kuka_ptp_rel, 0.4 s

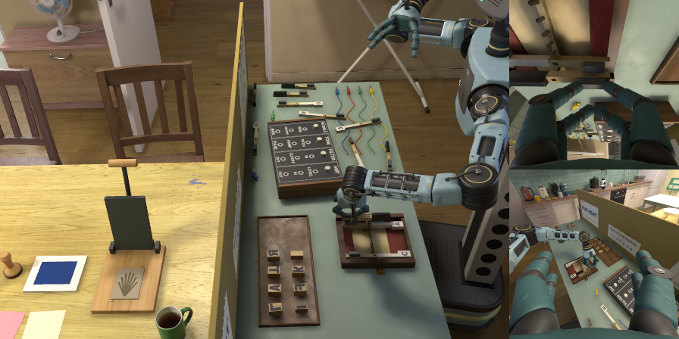R joints 80 18 -37 123 77 -77 118, 361 88 483, 30 87 -39, 94 -33 -4, 112, tips 19 -66 131, 19 66 131, -19 66 131, -19 -66 131. L joints 59 84 -71 97 110 -71 -162, 431 378 77, 4 -41 -91, 98 19 -4, 26, tips 19 20 131, 19 -22 131, -19 -7 127, -19 7 127. Torso joints 678. Base. Camera 417 1523 1264, 19 -72 -67, -97 -22 -4

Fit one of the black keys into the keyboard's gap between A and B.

L: PTP_REL {A1 -0.89, A2 -0.47, A3 -0.43, A4 -0.40, A5 -0.24, A6 1.20, A7 -0.44}
L: GRIP(11.6)
